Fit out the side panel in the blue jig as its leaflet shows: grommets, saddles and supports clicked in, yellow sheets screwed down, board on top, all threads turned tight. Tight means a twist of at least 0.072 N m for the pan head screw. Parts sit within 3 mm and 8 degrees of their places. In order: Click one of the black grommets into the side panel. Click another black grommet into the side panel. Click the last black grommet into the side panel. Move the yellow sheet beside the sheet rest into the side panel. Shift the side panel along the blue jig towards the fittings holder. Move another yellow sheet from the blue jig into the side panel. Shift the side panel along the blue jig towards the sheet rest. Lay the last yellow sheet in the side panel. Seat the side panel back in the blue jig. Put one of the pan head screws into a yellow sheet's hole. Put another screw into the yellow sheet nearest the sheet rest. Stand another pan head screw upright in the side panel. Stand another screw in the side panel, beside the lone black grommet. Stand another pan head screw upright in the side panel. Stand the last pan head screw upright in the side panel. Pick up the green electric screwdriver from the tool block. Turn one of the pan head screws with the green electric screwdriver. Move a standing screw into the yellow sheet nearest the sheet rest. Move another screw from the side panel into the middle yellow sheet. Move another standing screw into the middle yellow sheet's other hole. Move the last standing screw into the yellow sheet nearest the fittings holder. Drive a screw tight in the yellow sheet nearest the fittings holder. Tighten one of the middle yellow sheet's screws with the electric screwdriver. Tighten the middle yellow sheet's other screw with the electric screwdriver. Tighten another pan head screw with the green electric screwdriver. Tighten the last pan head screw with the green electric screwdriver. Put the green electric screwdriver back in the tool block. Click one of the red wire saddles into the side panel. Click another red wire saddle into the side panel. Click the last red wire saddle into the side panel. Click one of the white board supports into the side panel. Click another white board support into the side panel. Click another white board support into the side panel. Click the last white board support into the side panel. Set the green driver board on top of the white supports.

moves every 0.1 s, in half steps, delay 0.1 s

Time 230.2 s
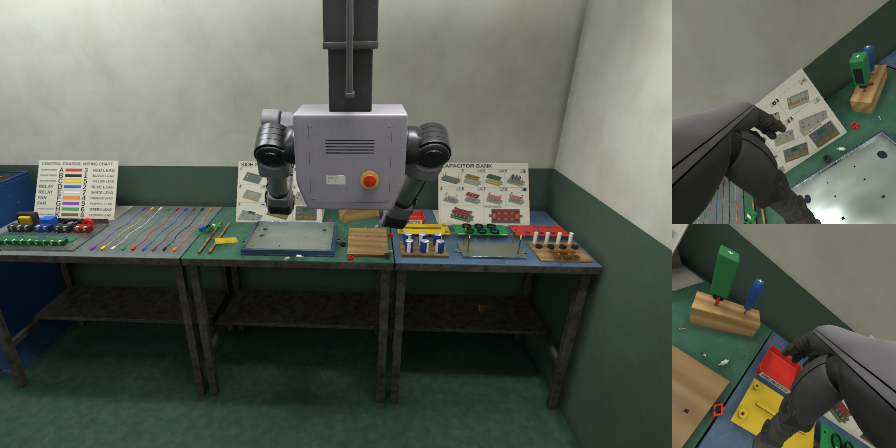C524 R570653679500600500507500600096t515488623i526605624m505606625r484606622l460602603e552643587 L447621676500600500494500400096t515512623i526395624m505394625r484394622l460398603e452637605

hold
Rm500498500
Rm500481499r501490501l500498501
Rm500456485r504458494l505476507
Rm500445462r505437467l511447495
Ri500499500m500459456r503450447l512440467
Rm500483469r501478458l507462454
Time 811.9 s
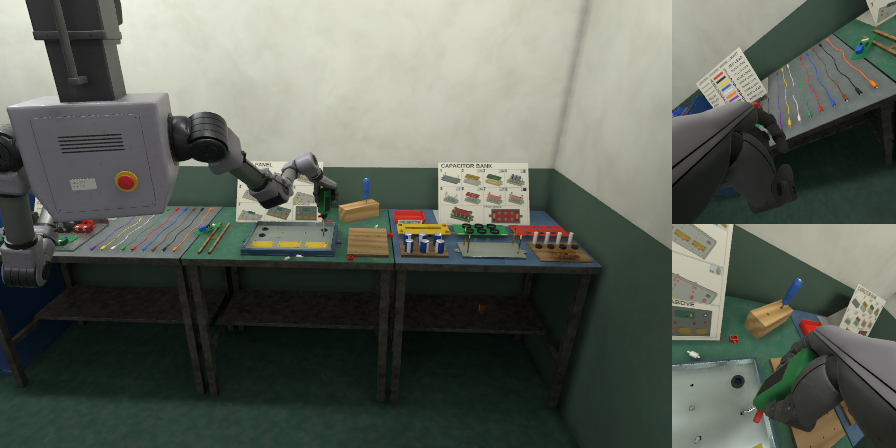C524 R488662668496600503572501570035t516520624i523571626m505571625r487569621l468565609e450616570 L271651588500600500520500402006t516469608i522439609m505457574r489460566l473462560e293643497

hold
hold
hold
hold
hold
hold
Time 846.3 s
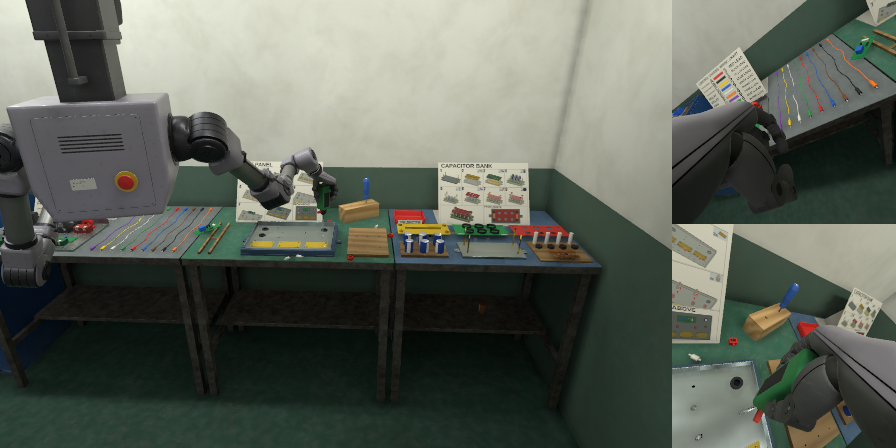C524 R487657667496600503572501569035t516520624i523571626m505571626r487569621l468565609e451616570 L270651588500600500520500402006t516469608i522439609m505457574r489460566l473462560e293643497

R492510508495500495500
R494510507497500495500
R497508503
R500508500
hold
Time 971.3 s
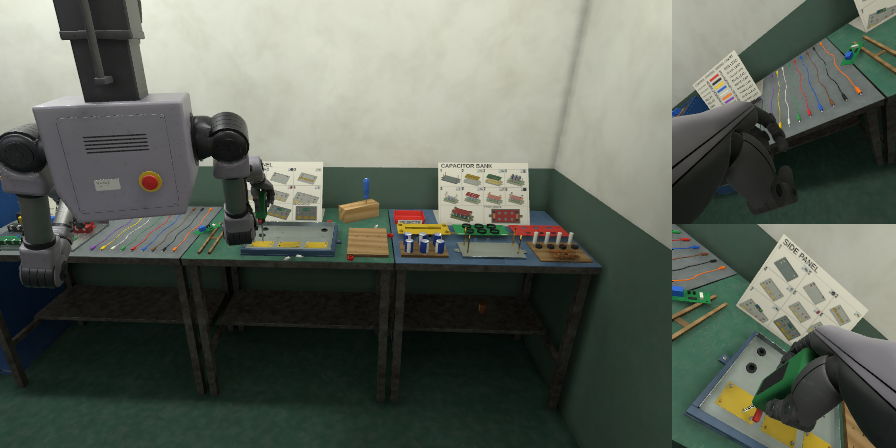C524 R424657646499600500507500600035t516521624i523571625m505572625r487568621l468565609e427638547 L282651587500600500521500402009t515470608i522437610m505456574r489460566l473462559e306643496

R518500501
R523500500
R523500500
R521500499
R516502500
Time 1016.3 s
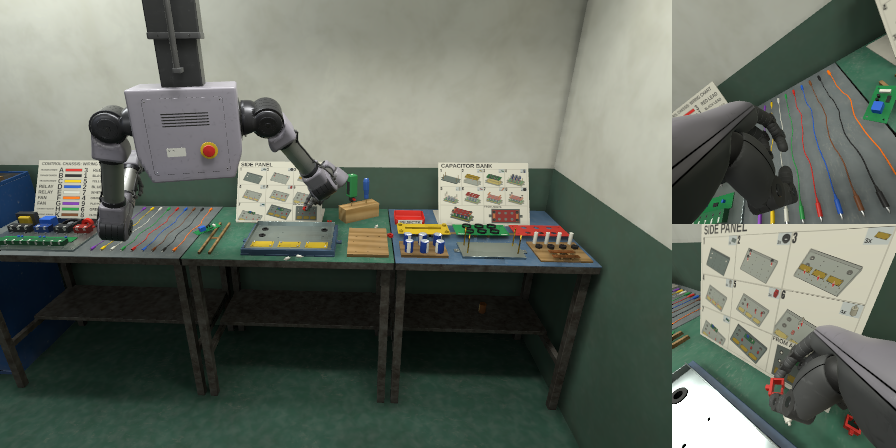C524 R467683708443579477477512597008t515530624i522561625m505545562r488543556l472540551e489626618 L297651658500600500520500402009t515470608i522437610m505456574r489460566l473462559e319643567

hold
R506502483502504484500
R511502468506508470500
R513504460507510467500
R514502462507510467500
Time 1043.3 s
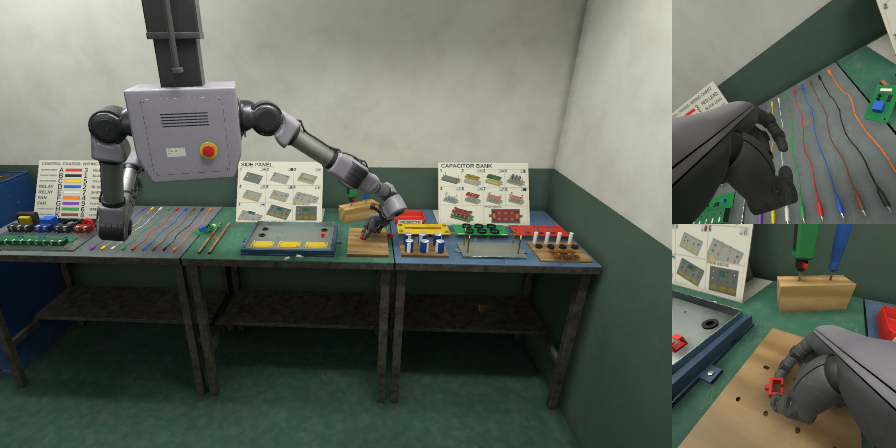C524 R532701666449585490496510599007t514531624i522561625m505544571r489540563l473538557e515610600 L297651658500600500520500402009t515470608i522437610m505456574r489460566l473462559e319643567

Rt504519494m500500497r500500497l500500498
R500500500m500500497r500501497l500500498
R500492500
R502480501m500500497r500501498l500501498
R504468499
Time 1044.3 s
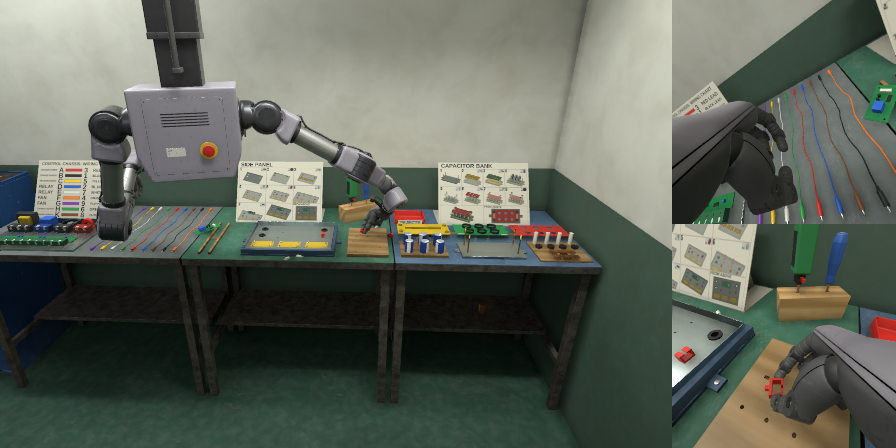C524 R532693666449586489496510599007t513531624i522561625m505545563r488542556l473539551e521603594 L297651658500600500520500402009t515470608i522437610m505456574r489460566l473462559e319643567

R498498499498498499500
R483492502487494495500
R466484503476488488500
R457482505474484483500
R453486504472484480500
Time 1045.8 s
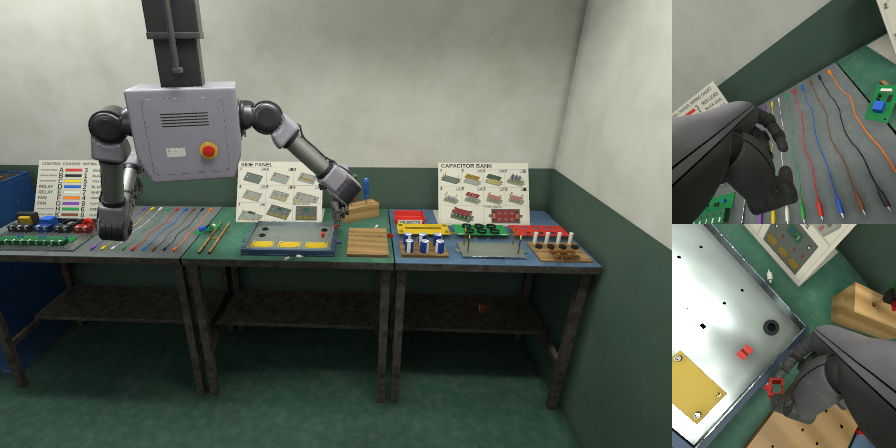C524 R501686666509586450493551586007t514531624i522561625m505545563r488543555l472540551e507622589 L297651658500600500520500402009t515470608i522437610m505456574r489460566l473462559e319643567

R447500496514498469500
R450502495517498467500
R452502496519500468500
R452504496520500470500
R456506495522502473500
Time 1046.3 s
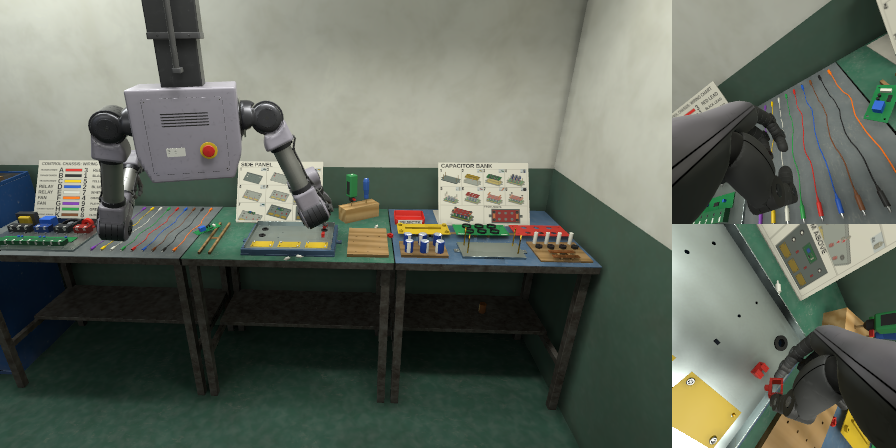C524 R488685666535586463507537593007t514531624i522561625m505545563r488543555l472540551e479640581 L297651658500600500520500402009t515470608i522437610m505456574r489460566l473462559e319643567

R456506493524502473500
R458508493525502476500
R458510495525504476500
R460510496527504476500
R460512496527504476500
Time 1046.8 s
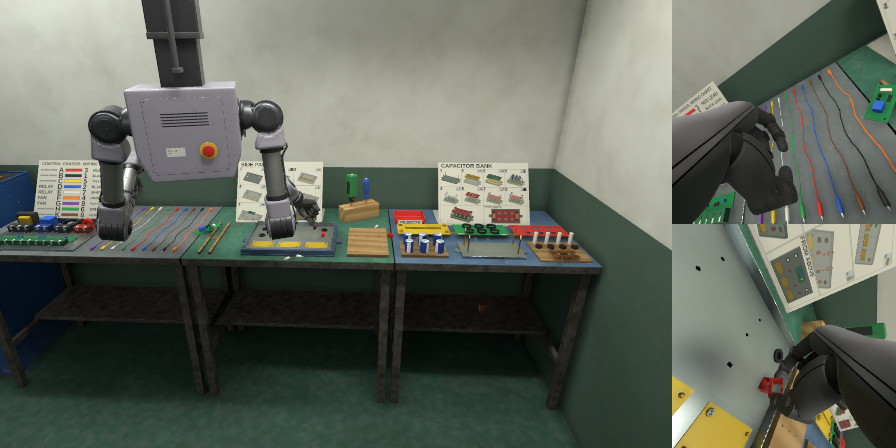C524 R477686665555581481517512598007t514531624i522561625m505545563r488543555l472540551e453645571 L297651658500600500520500402009t515470608i522437610m505456574r489460566l473462559e319643567

R462516494529504477500t505519493
R464522495526502480500
R476534496516500488500
R488542499507500496500
R496530501
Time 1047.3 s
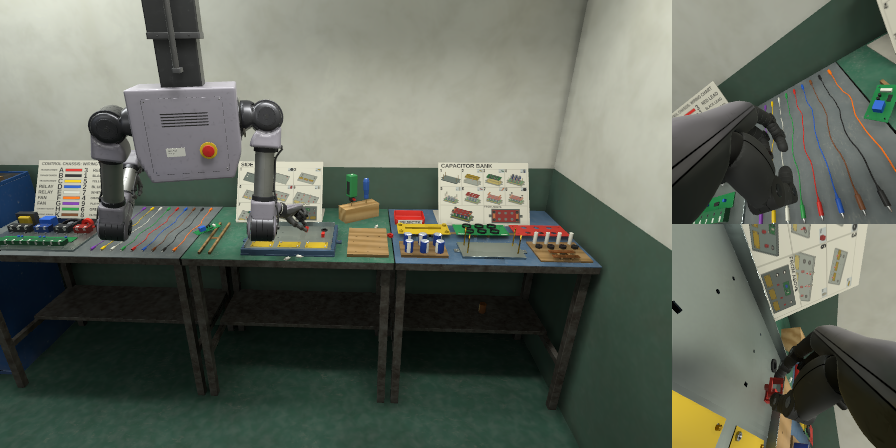C524 R468690665569572496521485597007t515531624i522561626m505545563r488543555l472540551e441643564 L297651658500600500520500402009t515470608i522437610m505456574r489460566l473462559e319643567

R500510500500498500500
hold
hold
R500506500505502497500
R498512499509506496500
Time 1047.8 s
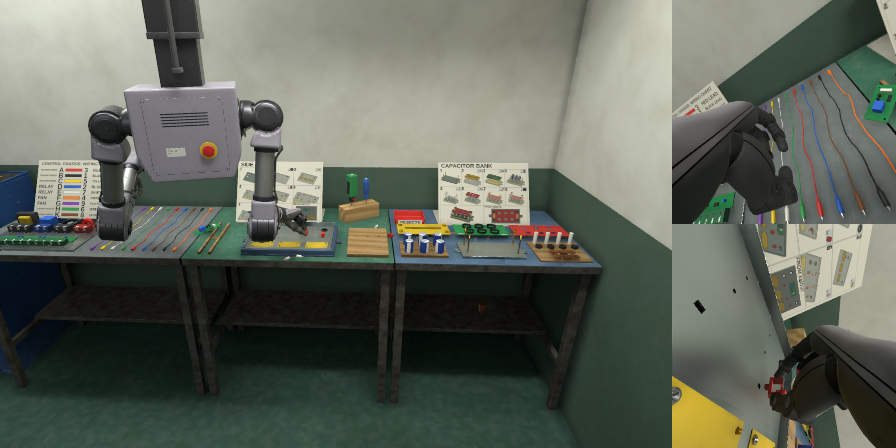C524 R468693665569572497520484597007t515531624i522561626m505545563r488543555l472540551e441643565 L297651658500600500520500402009t515470608i522437610m505456574r489460566l473462559e319643567

R498512499507506496500
R499510502505502497500
R502506501
R502504499
R504502501
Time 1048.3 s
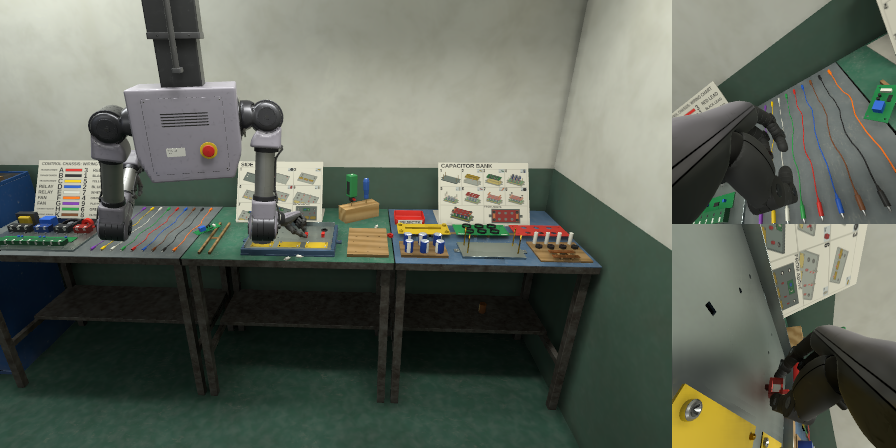C524 R467696665571570499523478595007t515531623i522561626m505545563r488543555l472540551e441644566 L297651658500600500520500402009t515470608i522437610m505456574r489460566l473462559e319643567

R504502501
R506502500
R504504499
hold
hold
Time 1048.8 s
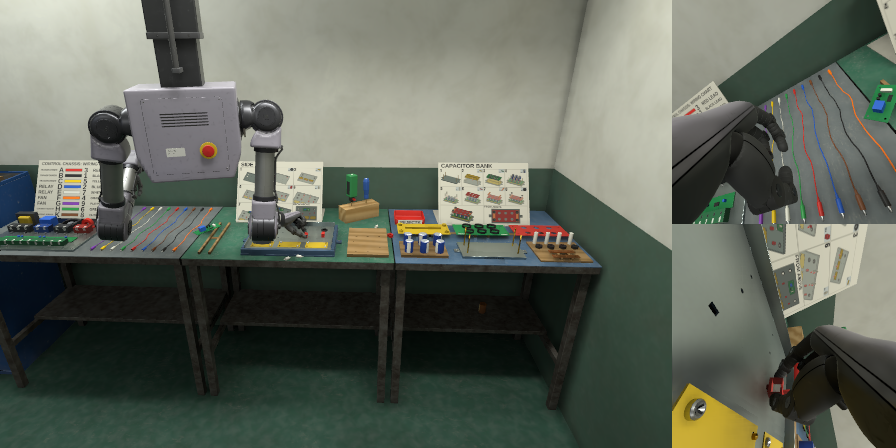C524 R467697665571570499523478595007t515531624i522561625m505545563r488543555l472540551e442644566 L297651658500600500520500402009t515470608i522437610m505456574r489460566l473462559e319643567

R502504501t503514496i499486494
R498504499t501505499i500495499
R498504499t501500500i500501500
Rt501500500
Rt501499500i500501500
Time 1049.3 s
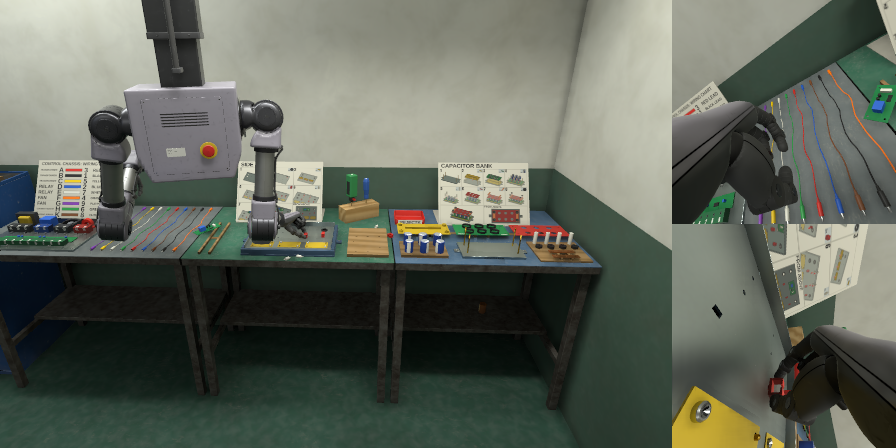C524 R467697665571570499523478595009t515530624i522562626m505545563r488543555l472540551e441644566 L297651658500600500520500402009t515470608i522437610m505456574r489460566l473462559e319643567

hold
R500494500t500497500i500502500
R500488500t500494500i501507500m500499503r500499503l500499502
R502480501500502506500t500494500i501506500m500499507r500497506l501498505
R502476501503502513500t500501501i500497500m500499511r500497510l501498509
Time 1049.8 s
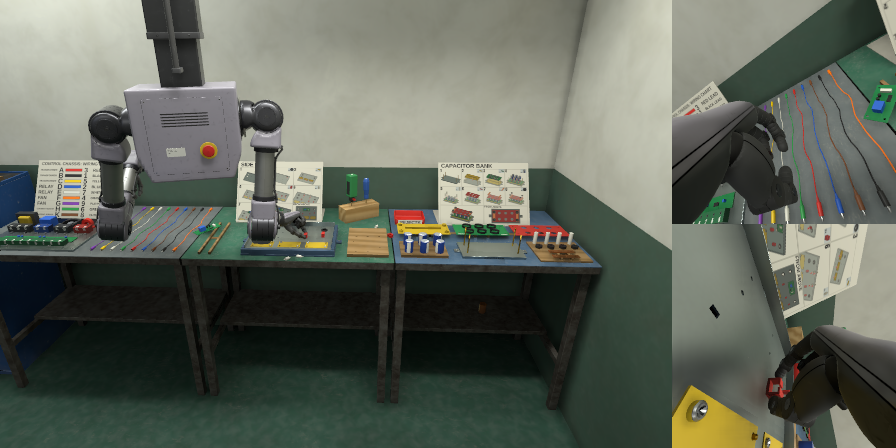C524 R467696665571570499523478595014t515526624i522566626m505544563r488543556l472540551e441644566 L297651658500600500520500402009t515470608i522437610m505456574r489460566l473462559e319643567

R504480499505504520500t500505501
R507490498506506526500t500505500l500500504
R506494500507504529500t500506500i500494500
R504496499505504528500t500505500i500494500
R505496497505504528500t500504500i500494500
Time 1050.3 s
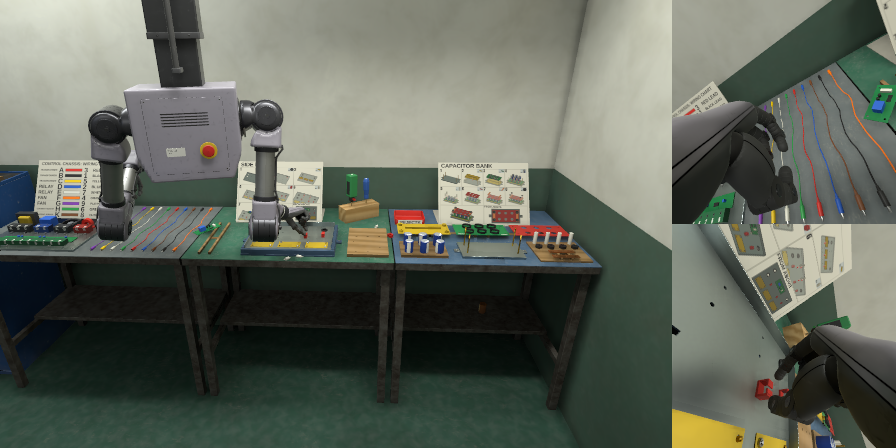C524 R467692665557582500530479593010t515528625i522563626m505543574r489540566l473538560e443643562 L297651658500600500520500402009t515470608i522437610m505456574r489460566l473462559e319643567

R504496499506504526500t500505500
R506496500506504526500t500505500
R506496500504506526500t500502499i500497499
R507496498504506526500t500507498i499492497m500500499r500501499l500500499
R504500499504504524500t500502500i500500499m500501500r500501500l500500499
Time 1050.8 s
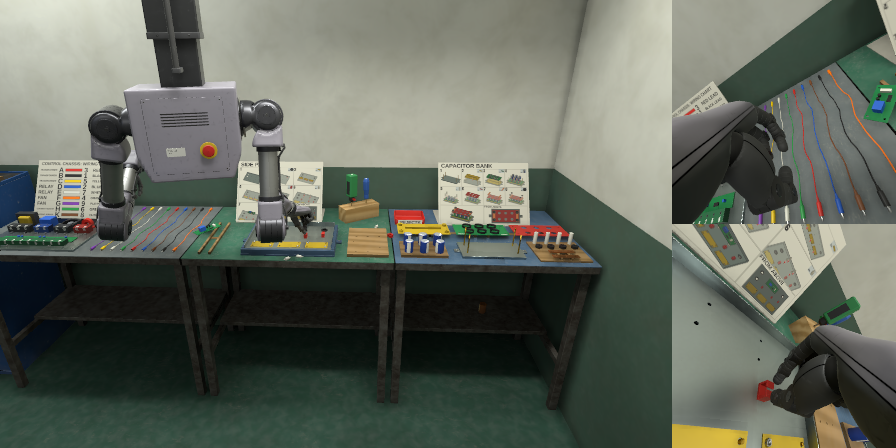C524 R468692665532595503539484591000t515536624i521556626m505543574r489540566l473538560e449643560 L297651658500600500520500402009t515470608i522437610m505456574r489460566l473462559e319643567

R504508499504502516500i500503501m500500501r500500501l500500499
R502514499m500500501l500500501
R499516498l500500501
R499516496
R500520494i500499500
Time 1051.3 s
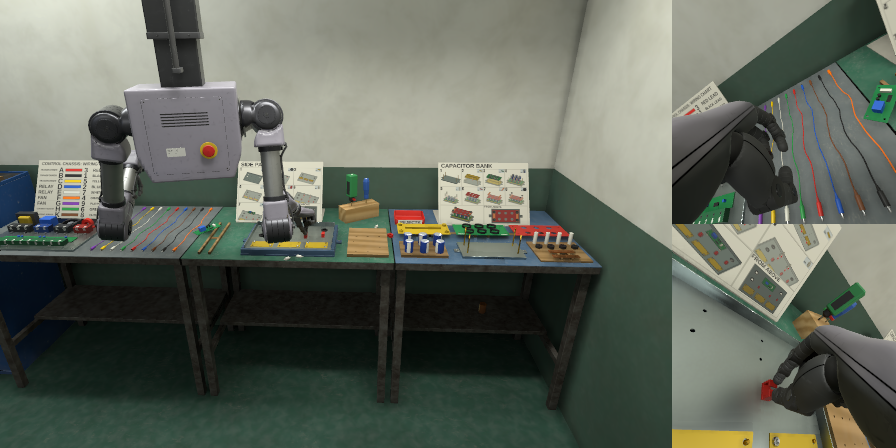C524 R468693664521598505542486590000t514538624i521557626m505543575r489540566l473538560e454642559 L297651658500600500520500402009t515470608i522437610m505456574r489460566l473462559e319643567

R500524494t501499500
R500524492t502499500
R500524492
hold
Ri500498499
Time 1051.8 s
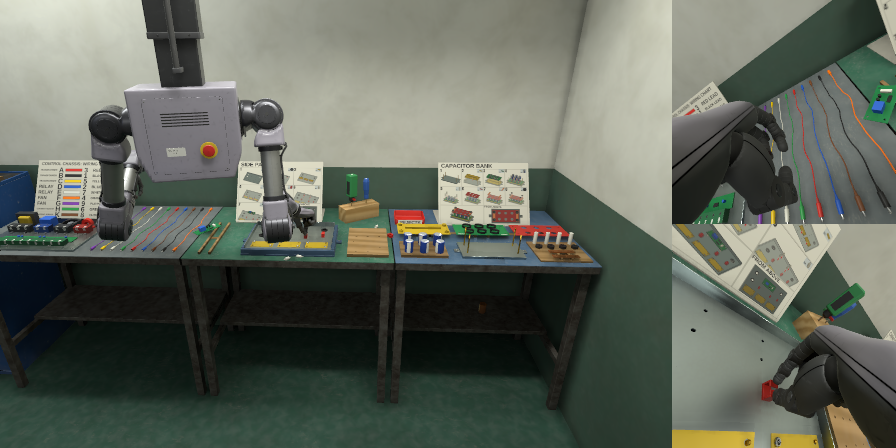C524 R468694665521598506542485590000t514537624i521556626m505543575r489540566l473538560e454642559 L297651658500600500520500402009t515470608i522437610m505456574r489460566l473462559e319643567

R500522492t503497501i500501499
R500510494t503495501i500503499
R501496496t503494501i500503499
R500480500t503492502i500502500
R499470504
R501478504t499500500i500500501
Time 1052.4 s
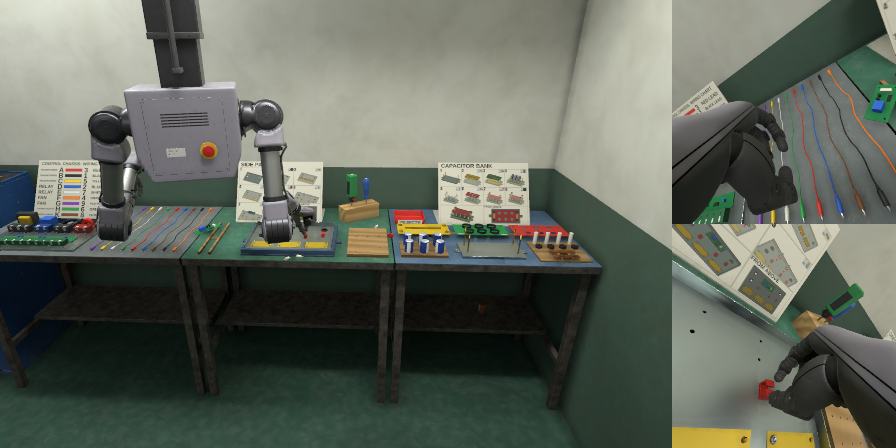C524 R468691664521598505542487590005t517532625i522560625m505543575r489540566l473538560e454642559 L297651658500600500520500402009t515470608i522437610m505456574r489460566l473462559e319643567

Rt498502499
hold
hold
R494476507499494502500
R488452515497488503500
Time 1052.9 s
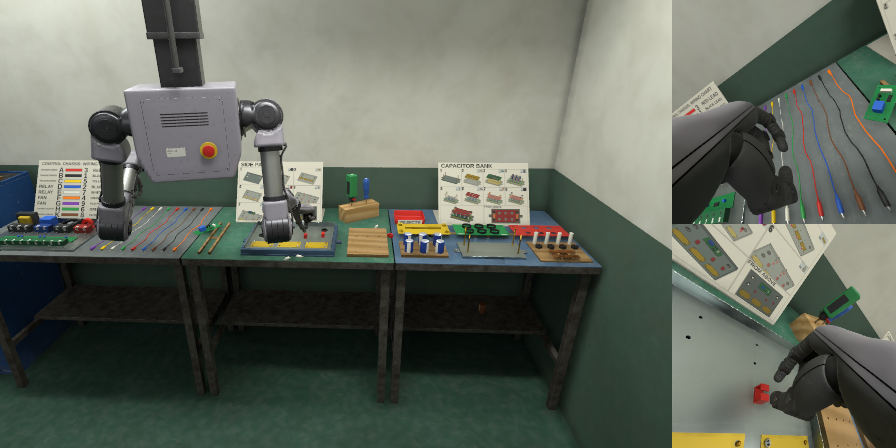C524 R468689664520598505542487590003t515533624i522560626m505543575r489540566l473538560e454642559 L297651658500600500520500402009t515470608i522437610m505456574r489460566l473462559e319643567

R480442528497480505500
R472442536496474507500
R469442539494470509500
R469442539494468509500
R468442541494468509500
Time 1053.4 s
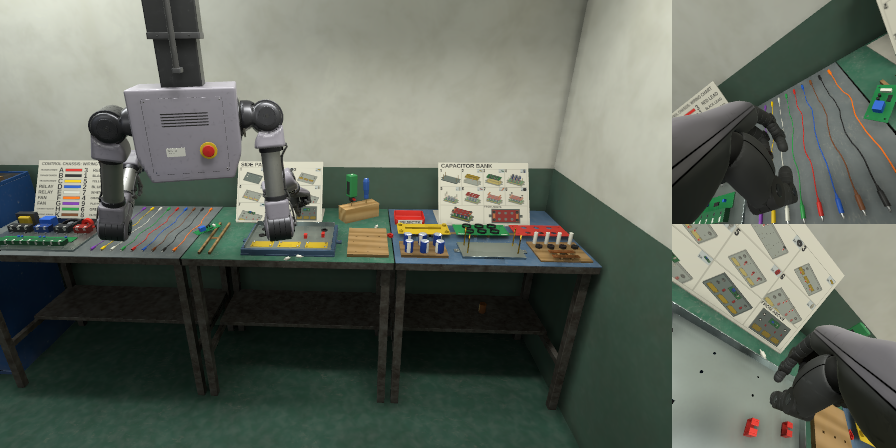C524 R461673673513599505521493598003t515533624i522560626m505543575r489540566l473538560e455644567 L297651658500600500520500402009t515470608i522437610m505456574r489460566l473462559e319643567

R468442541494470509500
R468442541495470511500
R470442542495468511500
R471442540494470509500
R471446538494472509500
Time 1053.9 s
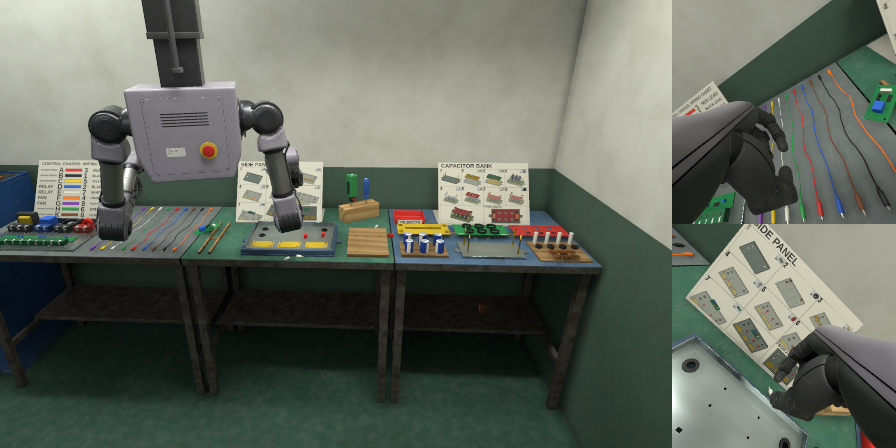C524 R452657684504600502491498600003t515533624i522560626m505543575r489540566l473538560e460645585 L297651658500600500520500402009t515470608i522437610m505456574r489460566l473462559e319643567

R481464524496482507500
R496490507
hold
hold
hold
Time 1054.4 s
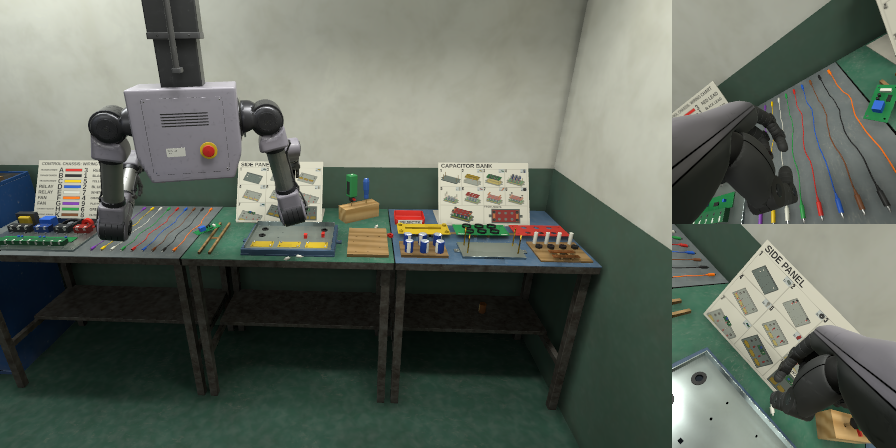C524 R449651688500600500481500598003t515533624i522560626m505543575r489540566l473538560e463643596 L297651658500600500520500402009t515470608i522437610m505456574r489460566l473462559e319643567

hold
Lt500501501i500499502
Lt500507508i501490510
Lt500521516i502475516
Lt500532514i503465512
Lt500533506i502472504
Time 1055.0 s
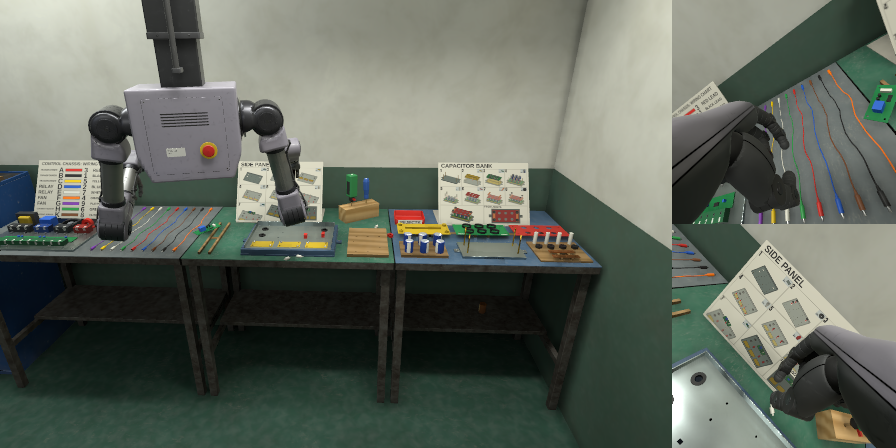C524 R449651689500600500481500598003t515533624i522560626m505543575r489540566l473538560e463643596 L297651658500600500520500402023t515479617i523425621m505456574r489460566l473462559e319643567

Li501484498
Lt500510498
hold
hold
hold
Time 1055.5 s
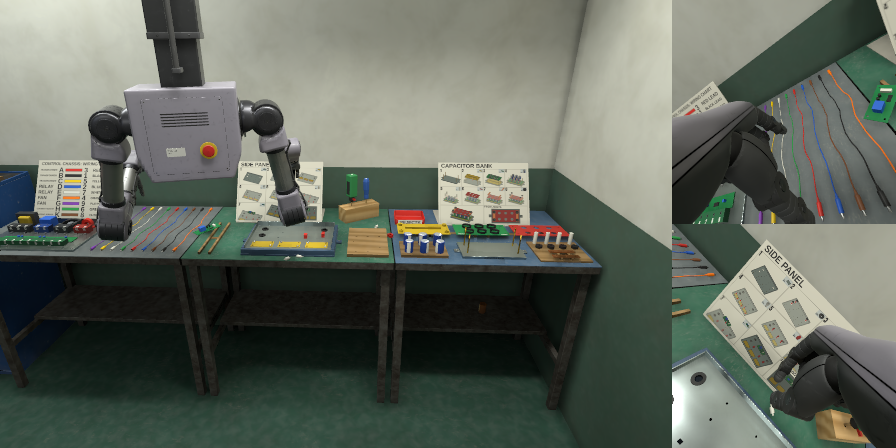C524 R449651689500600500481500598003t515533624i522560626m505543575r489540566l473538560e463643596 L297651658500600500520500402069t515512623i526398626m505456574r489460566l473462559e319643567

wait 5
B500499500
B499495497
B496486490
B492476483
B489466476
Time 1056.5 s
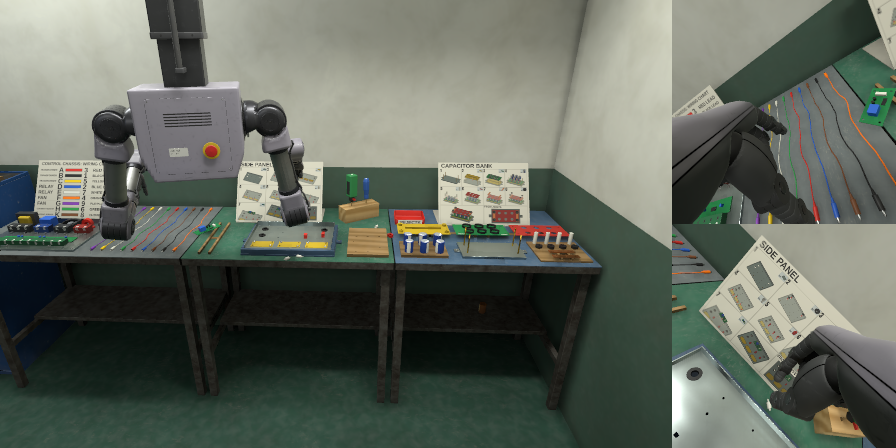C524 R455651687500600500483500598003t515533624i522560626m505543575r489540566l473538560e466643595 L302651660500600500518500402069t515512623i526399626m505456574r489460566l473462559e322643568

B487457470
B485451466
B482444461
B480440458
B480438457
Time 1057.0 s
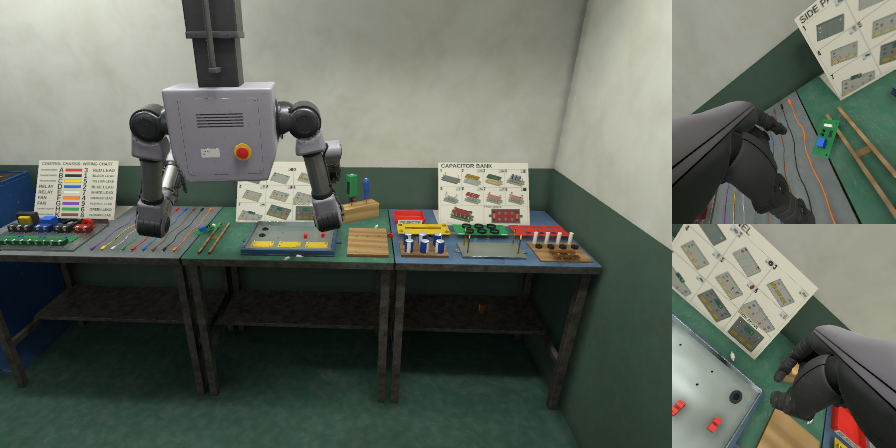C524 R498651675500600500496500600003t515533624i522560626m505543575r489540566l473538560e495643583 L344651667500600499505499400069t515512623i526398626m505456574r489460566l473462559e349643573

B480439457
B480440457
B481443459
B483446462
B485453467
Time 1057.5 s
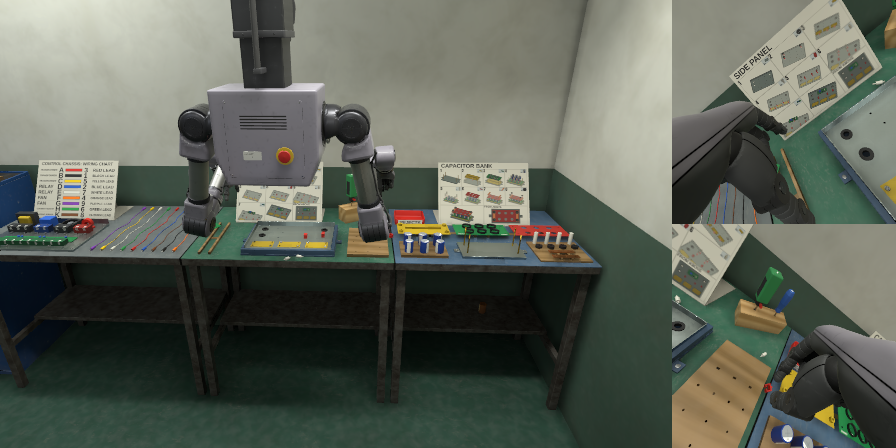C524 R550651651500600500512500599003t515533624i522560626m505543575r489540566l473538560e532643560 L396651668500600499489499401069t515512623i526398626m505456574r489460566l473462559e386643575

B488462474
B491471480
B494480486
B498490493
B500494496
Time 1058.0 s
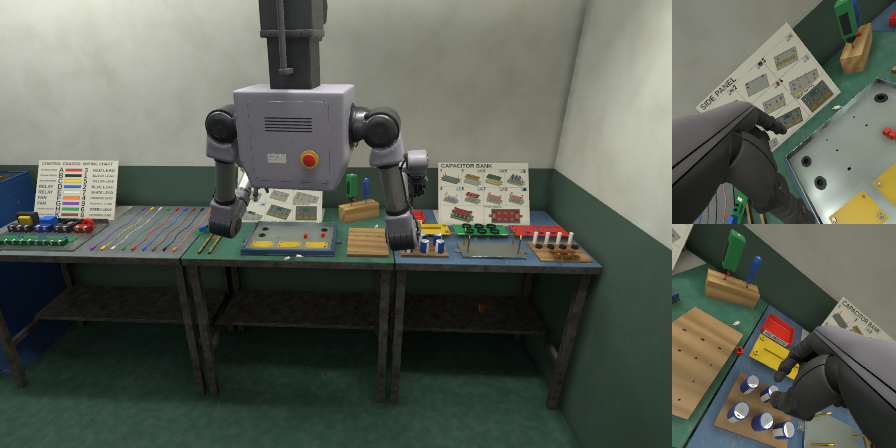C524 R575651635500600500520500598003t515533624i522560626m505543575r489540566l473538560e552643545 L423651665500600499481499402070t515512623i526398626m505456574r489460566l473462559e408643573

B502489492
B503478484
B503466477
B503456471
B504448465
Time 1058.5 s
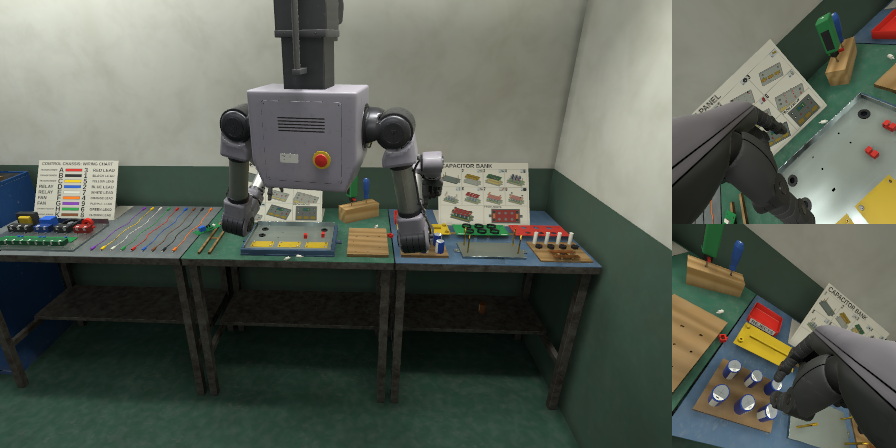C524 R591651629500600500525500597003t515533624i522560626m505543575r489540566l473538560e561643540 L441651668500600500475500403070t515512623i526398626m505456574r489460566l473462559e419643575

B505442460
B505437457
B505435456
B504434455
B504436456
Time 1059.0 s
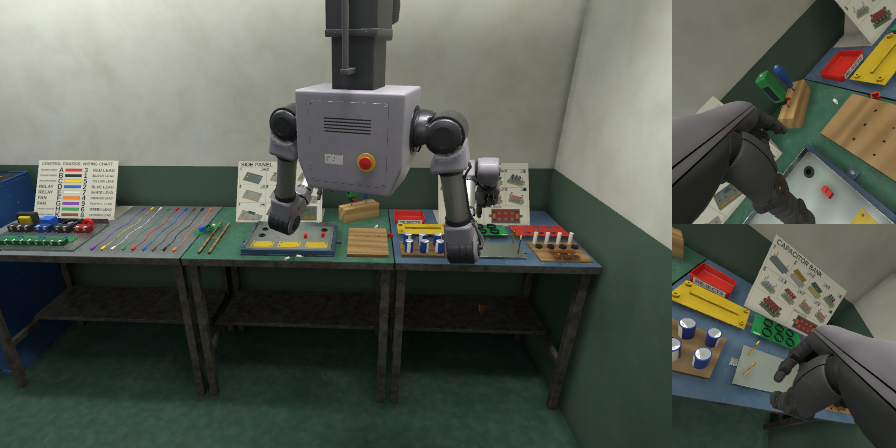C524 R633651607500600500539500592003t515533624i522560626m505543575r489540566l473538560e593643522 L490651667500600500462499408070t515512623i526398626m505456574r489460566l473462559e458643578

B505440459
B505445462
B504453467
B503460472
B502470479
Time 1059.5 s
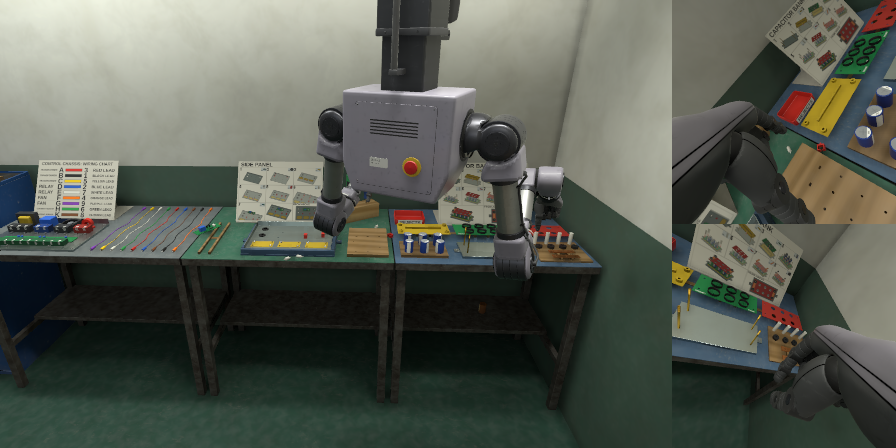C524 R676651575500600500553500585003t515533624i522560626m505543575r489540566l473538560e621643500 L545651657500600499447499415070t515512623i526398625m505456574r489460566l473462559e496643576

B502480486
B501491494
hold
hold
hold
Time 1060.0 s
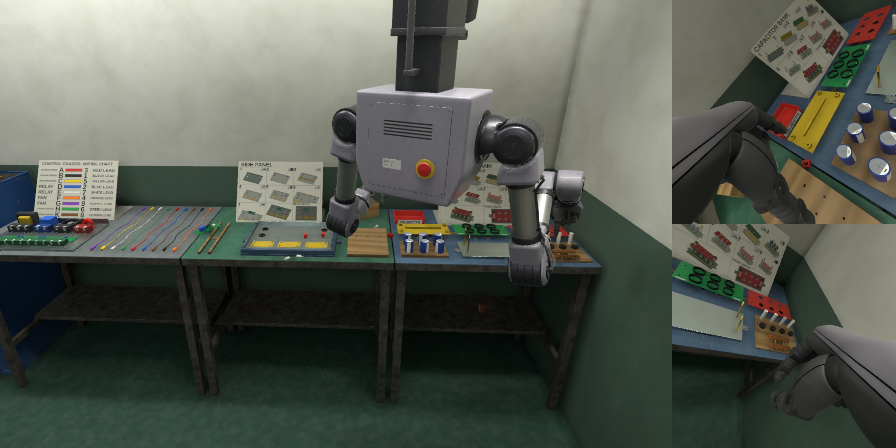C524 R684651567500600500556500583003t515533624i522560626m505543575r489540566l473538560e628643492 L555651654500600500444500417070t515512623i526398625m505456574r489460566l473462559e507643574

hold
hold
hold
hold
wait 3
L503524513500486500500t500493501i500501500
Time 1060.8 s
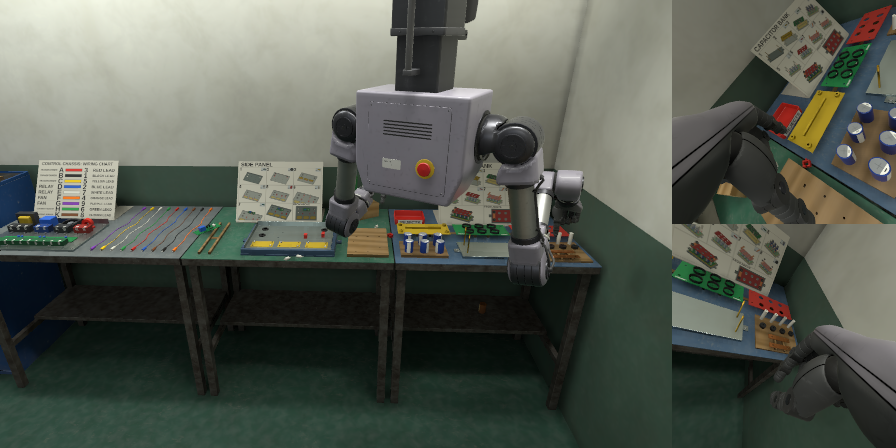C524 R684651567500600500556500583003t515533624i522560626m505543575r489540566l473538560e628643492 L555651654500600500444500417070t515512623i526397625m505456574r489460566l473462559e507643574

L505548528502470501500t500489502i499505501
L506556531502466499500t500487501i499507500
L504556532502466499500t500488501i499507499
L503558534504464501500t500489500
L508558533504464501500t500489500i499505499
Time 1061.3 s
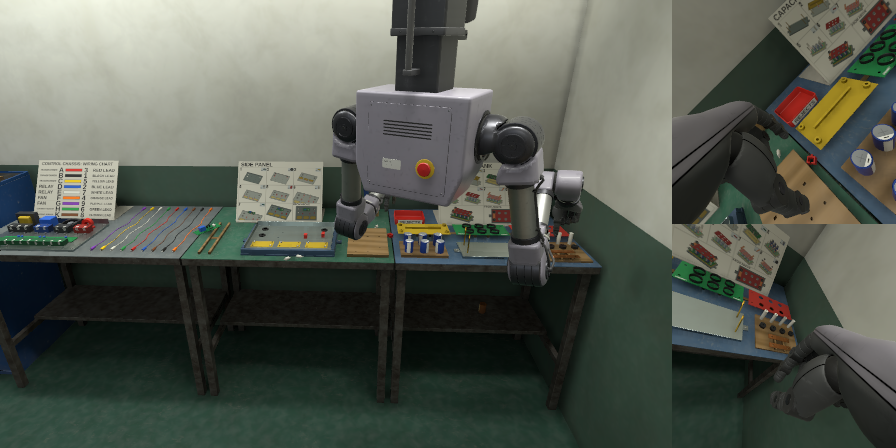C524 R684651567500600500556500583003t515533624i522560626m505543575r489540566l473538560e628643492 L556664661501600500469501405049t515496625i525408626m505456574r489460566l473462559e514644570

L508556531504464499500t500489500i499507500
L504558532504464499500t500489500i499509500
L504556532502464501500t500491500i499510500
L506556533502464501500t500493500i499511500
L508556533504464499500t500501500i499510500
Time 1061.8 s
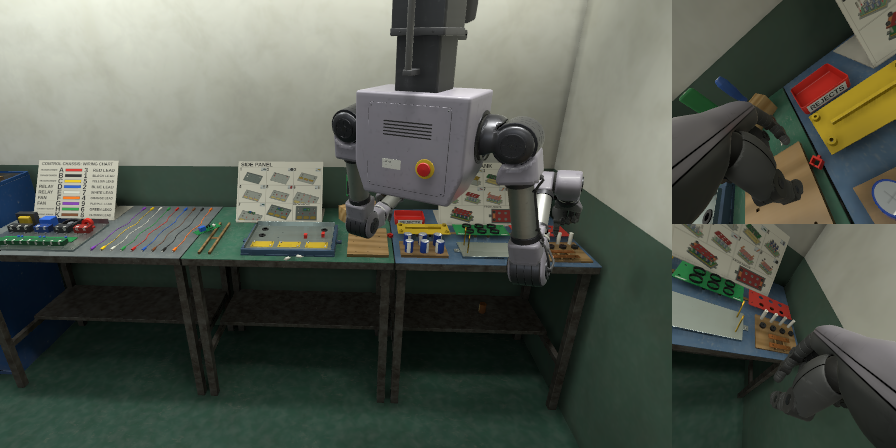C524 R684651567500600500556500583003t515533624i522560626m505543575r489540566l473538560e628643492 L557678669500600502499502400029t515482625i524419626m505456574r489460566l473462559e523643571

L506558531504466499500t500499500i499505500
L504556524502474501500t500501500
L502550515502486501500t501494499i500505499m500500498r500500499l500500499
L500530506502494501500t500499500i500502500m500501500r500499500l500500501
L500510500t500497500i500503500m500501500r500499500l500500501
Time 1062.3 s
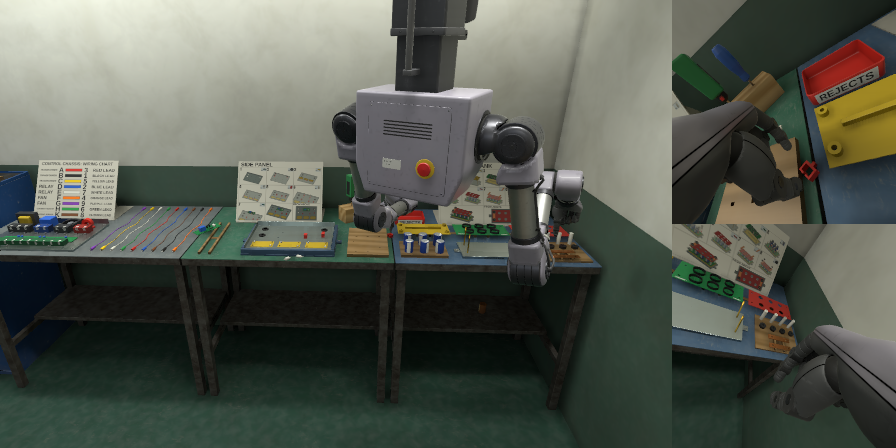C524 R684651567500600500556500583003t515533624i522560626m505543575r489540566l473538560e628643492 L559694677499600504525504403019t515478624i523430625m505456573r489460566l473462559e530641577

Lt500501500i500499500m500500501r500500501
Li500499500
L500502500t500501500
L504514501500506500500
L508524502501510498500
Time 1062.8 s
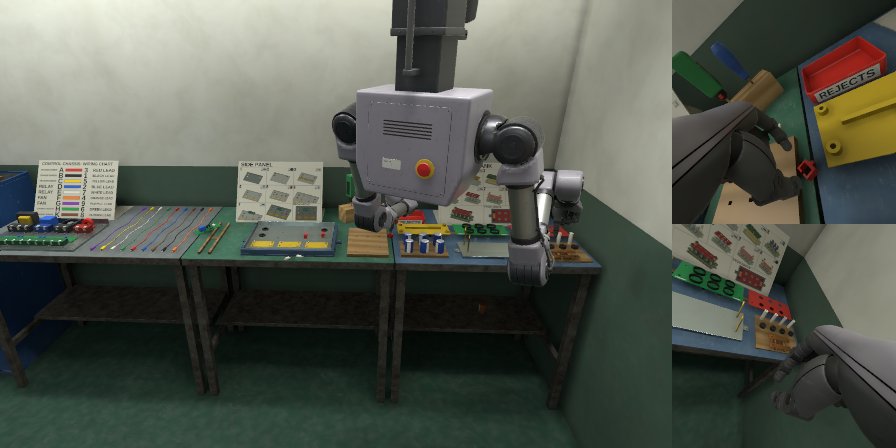C524 R684651567500600500556500583003t515533624i522560626m505543575r489540566l473538560e628643492 L559694677499600504525504403020t515478624i523429626m505457574r489460566l473462560e530641577

L505528503
L504530501500502500500
L504528501
L502524501
L500512500
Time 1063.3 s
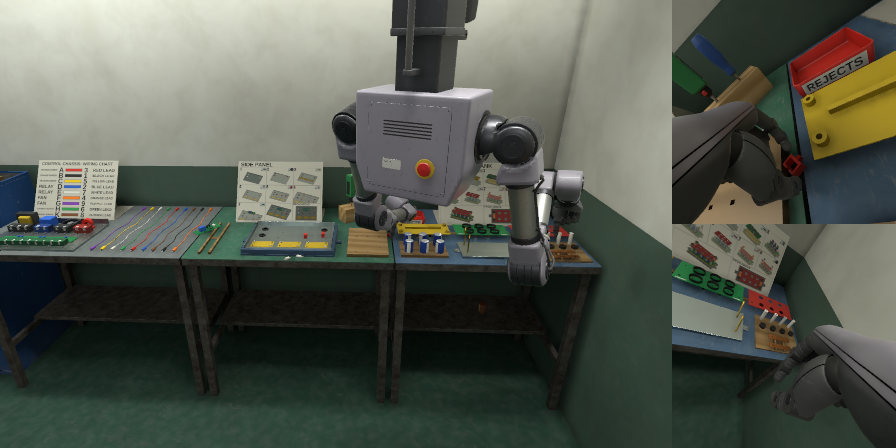C524 R684651567500600500556500583003t515533624i522560626m505543575r489540566l473538560e628643492 L560703677500600504521504402020t515478624i523429626m505457574r489460566l473462560e531640578

L498504499
hold
Lt500496500i500503500
Lt500495500i500505500
Lt500495500
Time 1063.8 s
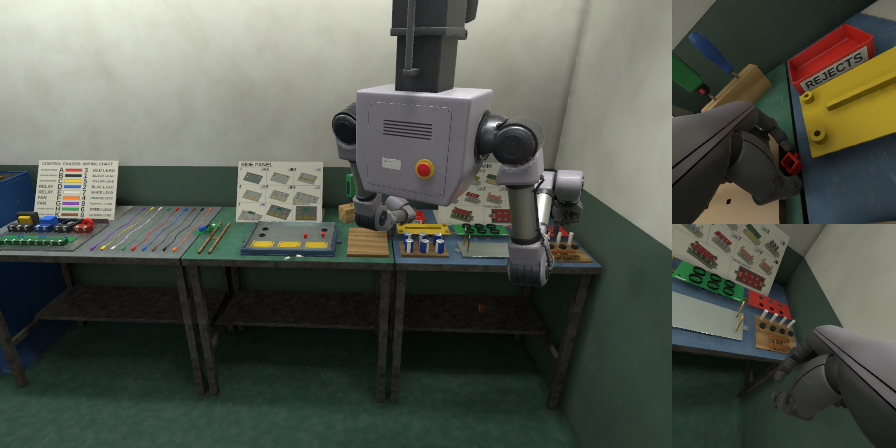C524 R684651567500600500556500583003t515533624i522560626m505543575r489540566l473538560e628643492 L560704677500600504521504402018t515477624i522431626m505457574r489460566l473462560e531640579

Lt500496500i500505500
Lt500496500i500505500
Lt500496500i500505500
Lt500498500
Lt500495498i499505498m500500499r500500499l500500499
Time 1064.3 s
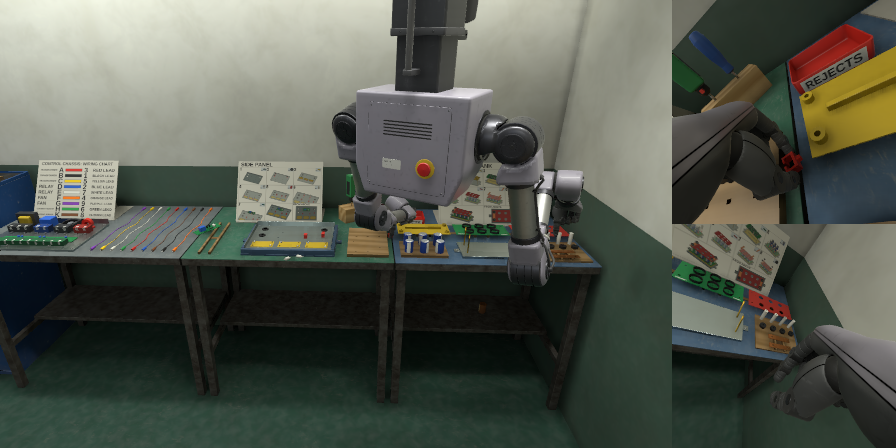C524 R684651567500600500556500583003t515533624i522560626m505543575r489540566l473538560e628643492 L560704677500600504521504402010t515472625i522437626m505457574r489460566l473462560e531640579

Lt501490497i499510496m500500497r500500497l500500497
Lt502486496i499514495
Lm500500497r500500497l500500497
Lt503486496m500500497r500500497l500500498
Li499512496m500500497r500500497l500500498
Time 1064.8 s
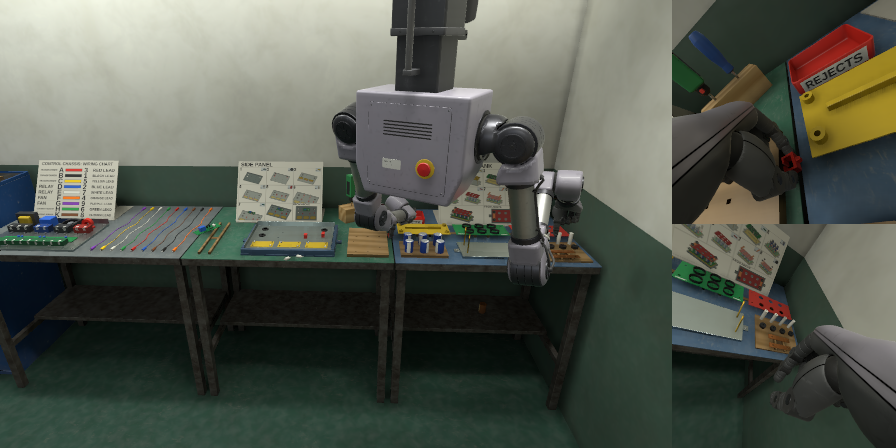C524 R684651567500600500556500583003t515533624i522560626m505543575r489540566l473538560e628643492 L560704677500600504521504402007t514471624i522439625m505457571r489460563l473462557e531640579

Lm500500497r500500497l500500498
hold
L500494500m500500497r500499497l500499498
L500486500
L500474500m500500497r500499498l500499498
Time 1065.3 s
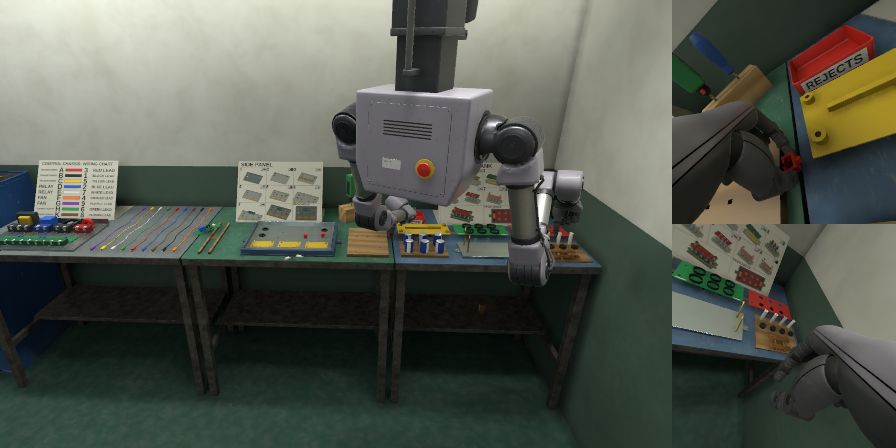C524 R684651567500600500556500583003t515533624i522560626m505543575r489540566l473538560e628643492 L560703677500600504521504402007t514470624i522439625m505456566r488459558l473462553e531640578

L500462500
L500466500m500499498r500499499l500499498
hold
L500498500
hold
